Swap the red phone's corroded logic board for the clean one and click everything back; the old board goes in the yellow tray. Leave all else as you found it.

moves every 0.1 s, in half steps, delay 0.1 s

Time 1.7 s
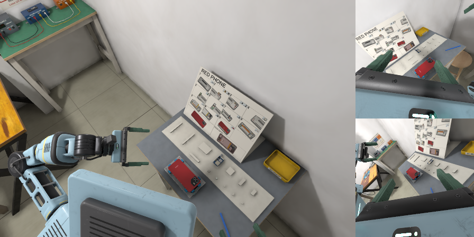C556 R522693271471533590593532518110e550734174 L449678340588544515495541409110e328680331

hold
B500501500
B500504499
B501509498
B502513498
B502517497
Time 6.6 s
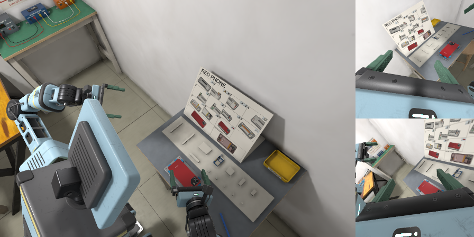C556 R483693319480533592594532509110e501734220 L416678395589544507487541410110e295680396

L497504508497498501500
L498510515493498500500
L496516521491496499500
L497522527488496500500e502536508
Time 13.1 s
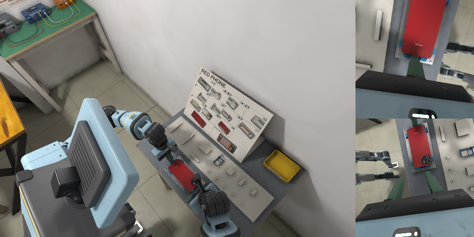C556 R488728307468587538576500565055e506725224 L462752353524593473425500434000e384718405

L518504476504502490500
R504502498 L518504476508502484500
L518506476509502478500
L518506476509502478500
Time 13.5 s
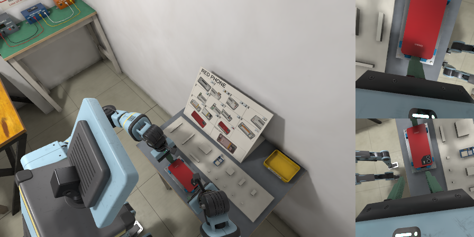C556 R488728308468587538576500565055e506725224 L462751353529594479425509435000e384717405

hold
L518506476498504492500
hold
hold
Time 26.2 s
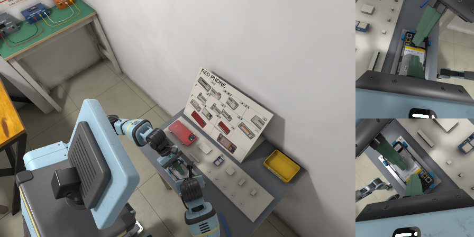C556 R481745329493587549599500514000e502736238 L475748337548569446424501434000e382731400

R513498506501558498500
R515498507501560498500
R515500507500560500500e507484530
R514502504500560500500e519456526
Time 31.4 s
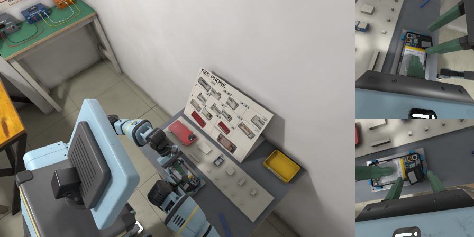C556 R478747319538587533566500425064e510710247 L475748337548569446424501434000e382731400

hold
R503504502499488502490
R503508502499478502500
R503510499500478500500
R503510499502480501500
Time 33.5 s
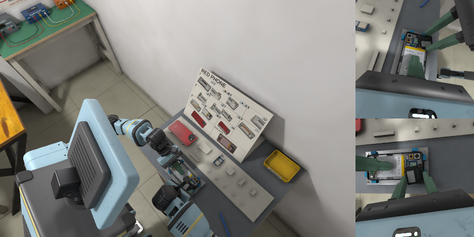C556 R478749319531587539578500437042e511711240 L475748337548569446424501434000e382731400

R521470508
R543474515
R568482524500506500500
R588488530503510499500e502486482
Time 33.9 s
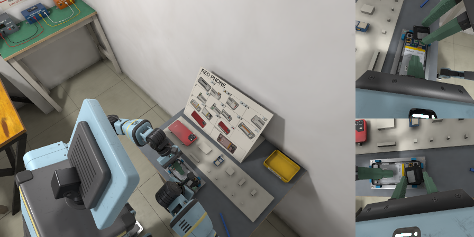C556 R484743321532587539577500437042e511708239 L475748337548569446424502434000e382731400

R597494533504510498500e501490487
R597498533503510495500e500496496
R599502534503512495500e501500503
R599504534505512496500e499502509
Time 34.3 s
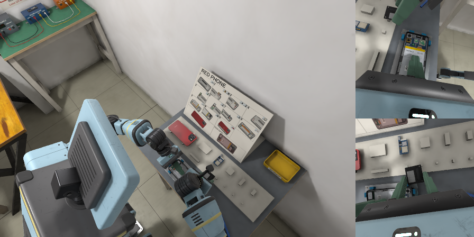C556 R505742328537585538572500430042e511706237 L475748337548569446424501434000e382731400

R596510535505510496500e500504512
R590514533504508498500
R571522526501506498500
R549530517
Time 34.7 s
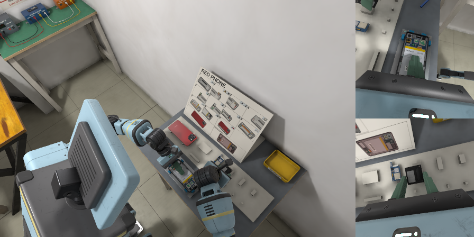C556 R524744336541584537567501425042e511707240 L475748337548569446424501434000e382731400

R525534509
R511530505
R503524502
R502518501
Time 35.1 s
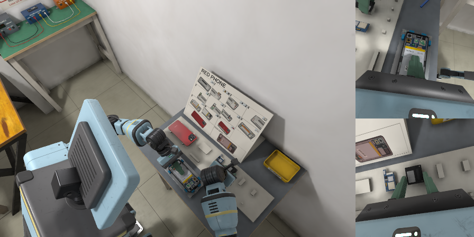C556 R529750337541583537566500425042e511710241 L475748337548569446424501434000e382731400

R502510501
R502504501500500500516
hold
hold
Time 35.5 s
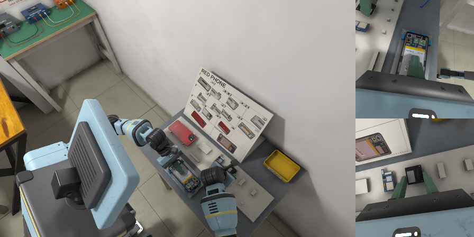C556 R529752337541583537566500425049e511711241 L475748337548569446424501434000e382731400

hold
hold
hold
R499480502 L494508513
R490462501 L489494524
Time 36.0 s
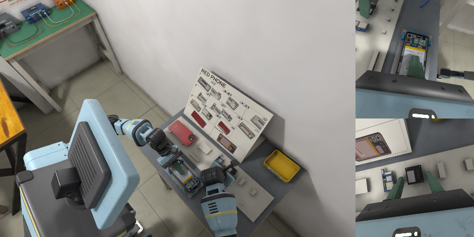C556 R529752337541583537566500425058e511711241 L475748337548569446424501435000e382731400

R460458500 L485484538
R430468498499500502527 L481482549
R410480500498500503500e500486519 L482490548
R403492500 L486502536
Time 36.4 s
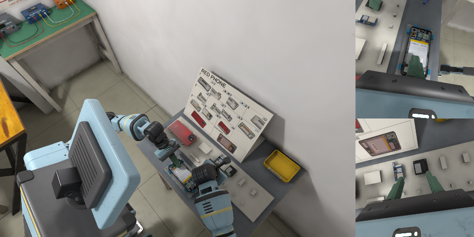C556 R518743337541584537566501425065e511708242 L471745346547571447425501434000e378729403

R401498499496502502500 L489510524
R400500498495502504500 L493516515
R398500500 L497518508
R401502499498500503500 L499524502
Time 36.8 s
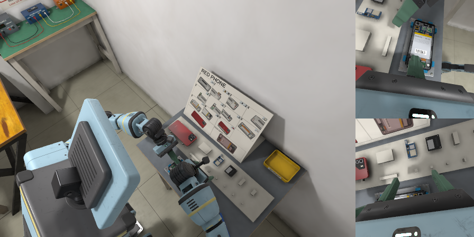C556 R497742337539585534566500425085e510707249 L469747351547571447424500434000e374729405

R404506498498500503500e487504554 L500526500
R413510499498500503500e487488554 L500532500
R431514501e491480544 L500534500
R452516501e491488532
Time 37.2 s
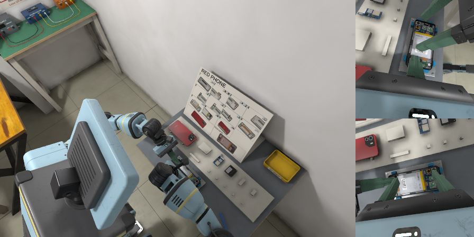C556 R477743336538586533566500425085e508707261 L470748351548569446425502434000e373730405

R476512501
R494506501
hold
hold
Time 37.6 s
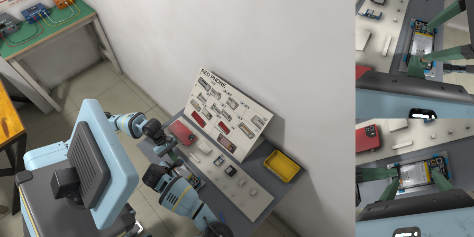C556 R472745335538587533566500425085e507706265 L470748351549568446425502434000e373730405

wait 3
R502500504
hold
hold
R503502502
hold
R502508501
R500518500
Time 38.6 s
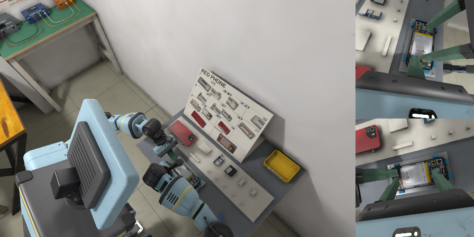C556 R472745336537587533566500425085e507706265 L470748351549568446425502434000e372730405

R500524500
R502520501
R503512502
hold
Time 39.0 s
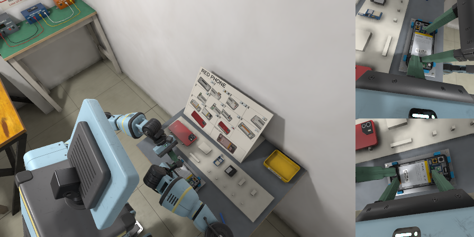C556 R472749336537587533566500425085e506708265 L470748351549568446425502434000e372730405

hold
R502502501500502500460
R502502501500502500460
R503502499498500499460
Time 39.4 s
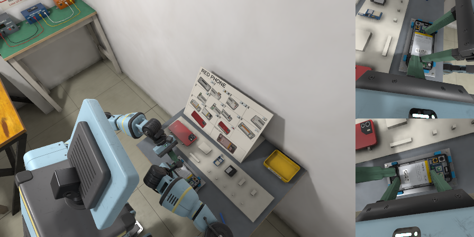C556 R472749336538587533565500424079e506708265 L470748351549568446425502434000e372730405

R502502501498500499490
R502502501498500499490
R502502501498500499490
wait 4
R503500499499500502500
R503496499501500503500
R503492499
R502490501
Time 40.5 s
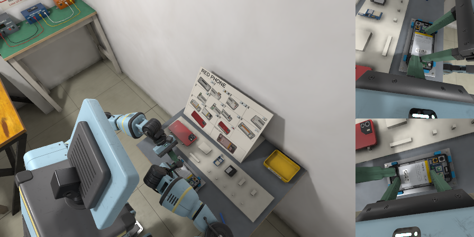C556 R472749336537587533565501424078e506708265 L470748351549568446425502434000e372730405

R503494502502500501500
R502494504
hold
hold
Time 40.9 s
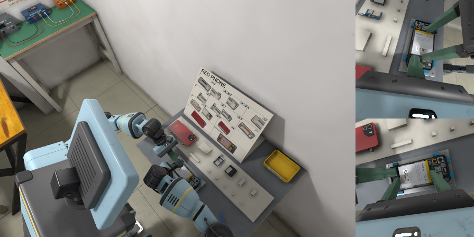C556 R472747336537587534565502424078e507708264 L470748351549568446425502434000e372730405

hold
R505490503
R509480508
R521478523
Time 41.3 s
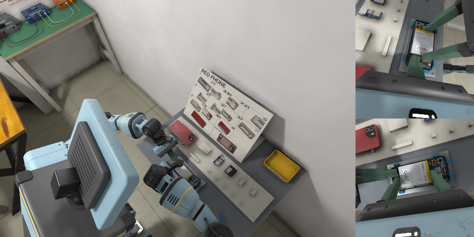C556 R472745336537587534565502424078e507707264 L470748351549568446425502434000e372730405

R535484539
R550490553
R561494565498500499500
R567498573e493488522
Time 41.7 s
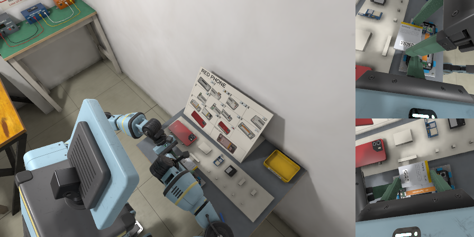C556 R480742345537587533565502424078e506705266 L470748351549568446425502434000e372730405

R569502574499498497500e491488525
R568506572499498497500e488494530
R563510568e485496535
R550518555e486502529
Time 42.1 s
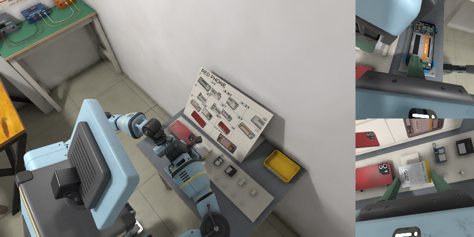C556 R494743361537587532566500425078e504703272 L470748351549568446425502434000e373731405

R535524539e489508521
R522528521e494514510
R510528511
R504524505
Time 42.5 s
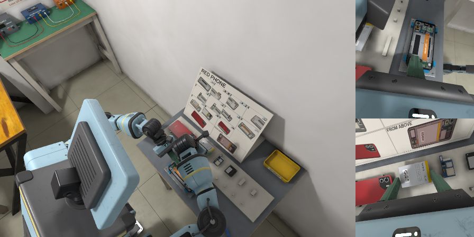C556 R501748368537587533566500425078e502704277 L470748351549568446425502434000e373731405

R503516502
R502510501
R502506501500500500512
hold
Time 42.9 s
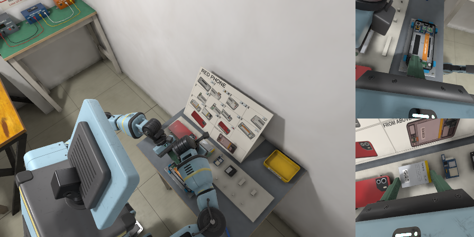C556 R501750368538587533566500425081e501706277 L470748351549568446425502434000e373731405

hold
hold
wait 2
R499482497499498502500
R496464491499492502500
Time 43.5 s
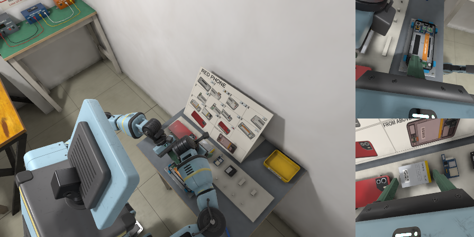C556 R501750368537587533566500425090e501706277 L470748351549568446425502434000e373731405

R490464479498472499500
R481480467498454499460
R479490458499446502460
R477496457499444502460 L499530497
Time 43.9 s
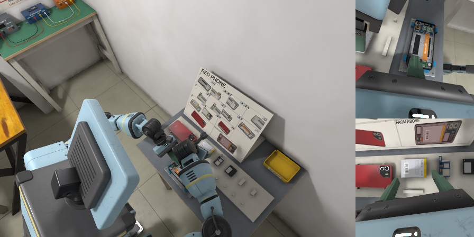C556 R498743362529587541582500443077e505703270 L470748351549568446425502434000e372731405

R477500457499442502460 L504516493
R476502456499444502465 L511500486
R474500455499444502500 L523490472
R472500454499442502500 L529484462
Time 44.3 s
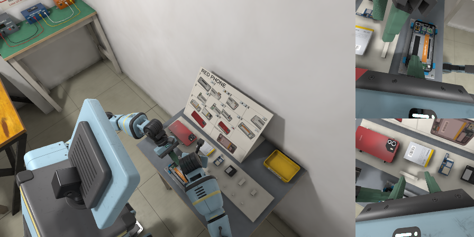C556 R492742352509587549598500482050e510705255 L471747349547570446425500434000e375730404

R473502452499444502500 L527492465
R473502452499444502500e505498451 L522504473
R473502452497442501500 L512514484
R474502451497442501500 L505516492
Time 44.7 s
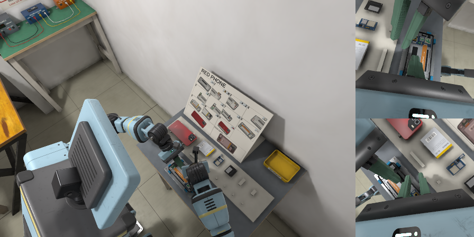C556 R486742342487587548597500525021e511705243 L477747342546571447424500435000e383729401

R473504452499444502500 L502520497
R473508452499446502500 L501522498
R477512454500462500500 L500524500
R482516460500480500500 L500530500
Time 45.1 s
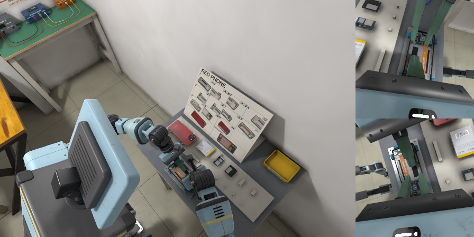C556 R481743331470587540580500561021e511706236 L477749341547570446424501434000e383731400

R491512477499490502500 L500532500
R499504494
hold
hold
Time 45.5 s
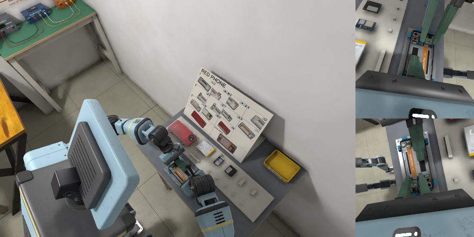C556 R479745327467586538575501566021e511708232 L477749341549569446424502434000e382731400

R498510503501502498500
R497520505
R497522505
R500518504
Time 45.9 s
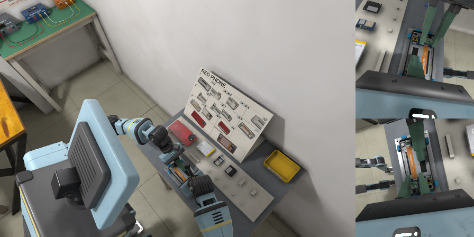C556 R478747327468587538576500565021e511709232 L477749341549569446424502434000e382732400

R501514503
R502510501
hold
hold
R503506499498500499479
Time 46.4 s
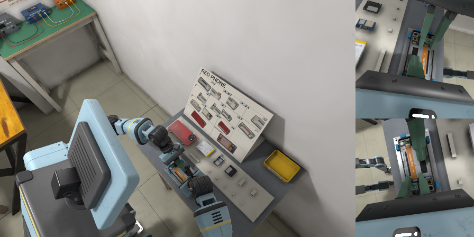C556 R477749328468586539576500565021e511710232 L477749341549569446424502434000e382732400

hold
hold
hold
hold
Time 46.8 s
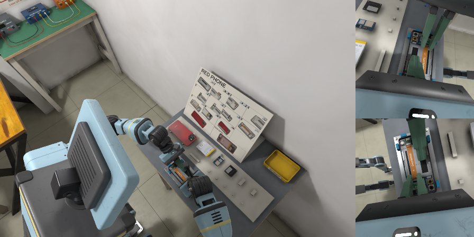C556 R477749327468587538576500565013e511710232 L477749341549569446424502434000e382732400

R503506502500500500500
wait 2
R502492501509500489500
R502480501515500484500
R503478502502500497500
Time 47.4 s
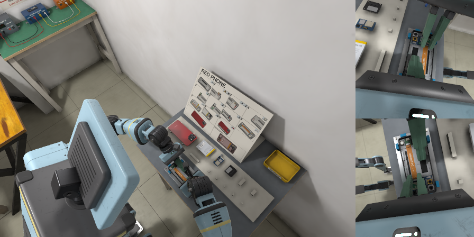C556 R477748328470587540576496565002e511710231 L477749341549569446424502434000e382732400

R503488502488500511500
R502496504490500512500
hold
hold
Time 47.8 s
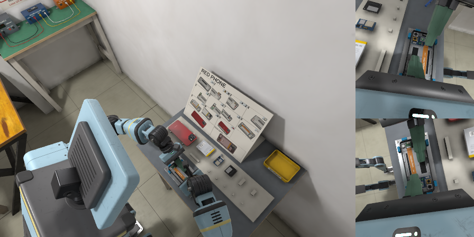C556 R477745328469587539576499565000e511708233 L477749341549569446424502434000e382732400

L502502501500500500500
hold
hold
hold
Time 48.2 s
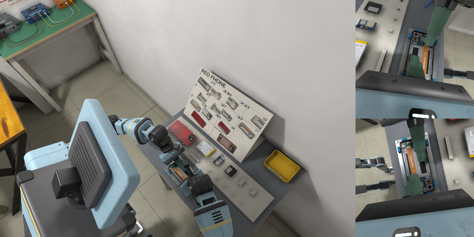C556 R478745328468587538576499565000e511708233 L478749341549568445425502434000e382732400

hold
R500500500499500502523 L497518501501500506500
R500498500 L494530501504502509500
L494532501
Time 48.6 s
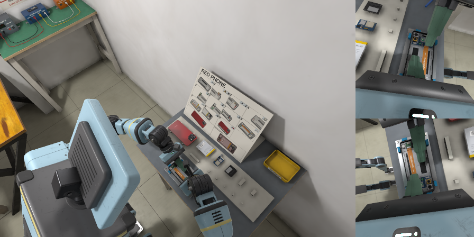C556 R478745328468587538576500565003e511708233 L478749341549568446424502434000e382732400

hold
L499532502
hold
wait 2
R503510502500498500497
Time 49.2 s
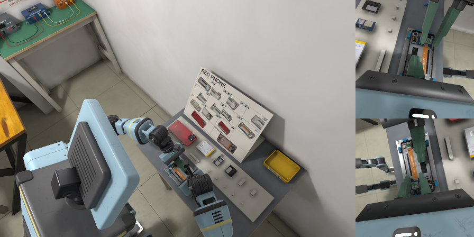C556 R477745328468587538576500565023e511708233 L477749341548569445424501435000e383731400

R503520502
R503522502
R503516502
R502512501
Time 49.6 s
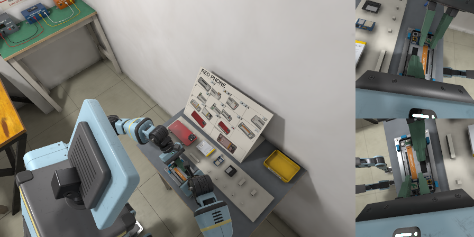C556 R478748328467587538575500566020e511710233 L477749341548569445424501435000e383731400

R502510501
R502508501
hold
hold
R502506501499500502480
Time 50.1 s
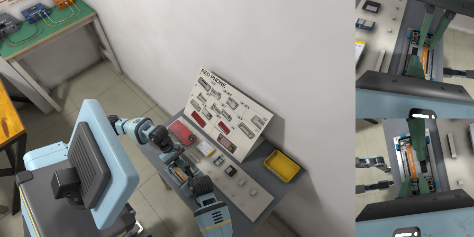C556 R478749328467586538575500566020e511710233 L477749341548569445424501435000e383731400

hold
hold
hold
hold
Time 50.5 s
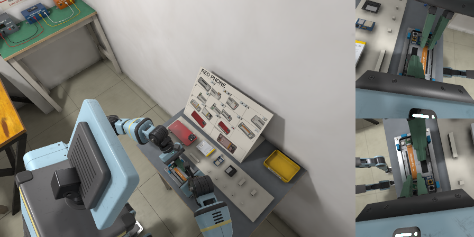C556 R477749328466586538575501566013e511711233 L477749341548569445424501435000e383731400

hold
hold
R503492502507500488500
R503480502515500481500
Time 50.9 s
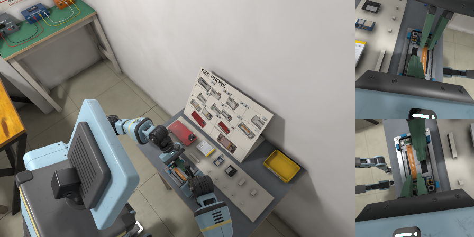C556 R477749328467586538575499566013e511711233 L477749341548569445424501435000e383731400

R503476502505500496500
R502486501489500514500
R503496502489500514500
R501500503
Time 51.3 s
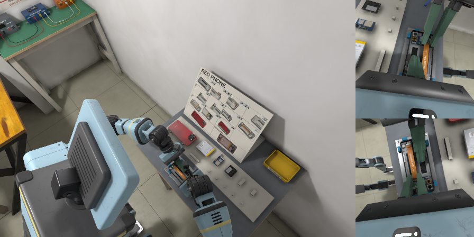C556 R478745328468586539575499566013e511709232 L477749341548569445424501435000e383731400

hold
hold
R518500483
R536496461
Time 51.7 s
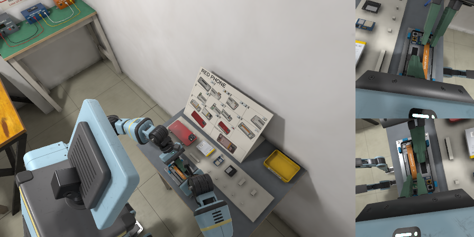C556 R478745328467586538575500566013e511709233 L477749341548569445424501435000e383731400

R556494445499500502500
R571492448
R580494486e499490487
R581496532e507492538
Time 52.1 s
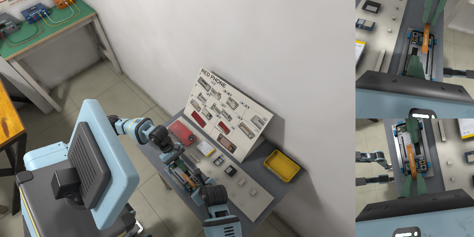C556 R490743317467586538575500566013e510708222 L477749341548569445424501435000e383731400

R564498574e511494576
R540500594498500499500
R507502601
R483504601
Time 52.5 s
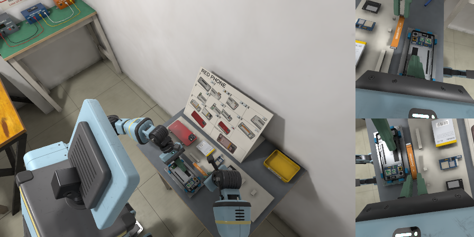C556 R502742333466587537575501566013e511707235 L477749341548569445424501435000e383731400

R472512582501500498500
R471520560
R480528535
R489530517
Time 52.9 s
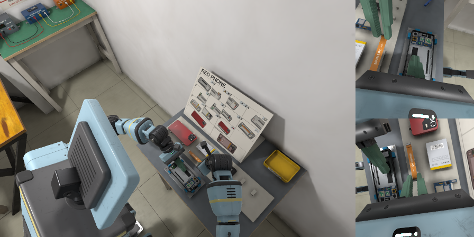C556 R496745348466587537575501566013e510708252 L477749341548569445424501435000e383731400

R498526506500500500500
R501518503
R502510501
R502506501500500500511
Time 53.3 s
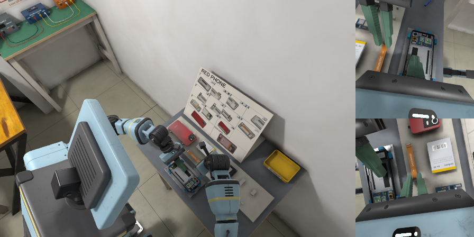C556 R495750350467587537575500566013e509710253 L477749341548569445424501435000e383731400

R502502501
hold
hold
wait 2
R502486501500508500500
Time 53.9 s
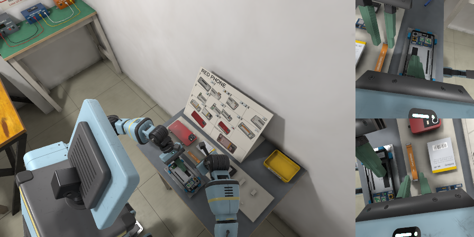C556 R495750349467587537575500566024e509710253 L477749341548569445424501435000e383731400

R502470501500518500504
R500466496500532500500
R498474489500546500500
R495484482500554500500
